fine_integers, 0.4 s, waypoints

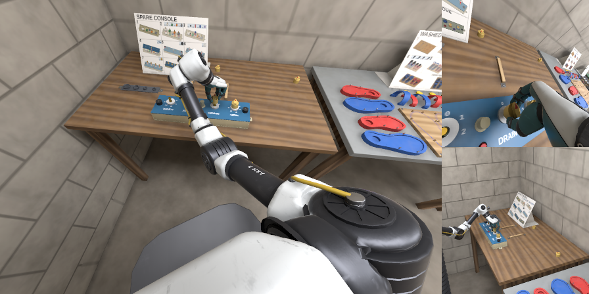R 625 -263 104, 0 0 -100, 33 -94 0, 25, tips 15 26 124, 23 67 125, 6 67 125, -10 43 56, -22 42 51. Base. Head -25 52. Camera 99 -34 554, 49 -26 -83, -42 -91 3
62485,-26343,10394,30938,5315,15,2530,1505,2649,12406,2329,6675,12534,641,6684,12501,-1011,4258,5586,-2202,4206,5096,0,0,0,-4376,9092

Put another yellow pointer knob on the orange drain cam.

62513,-26367,8889,30940,5318,19,1026,1799,5316,11465,2119,5175,12047,595,5338,11994,-1020,4276,5548,-2147,4168,5101,2,0,1,-4355,9077
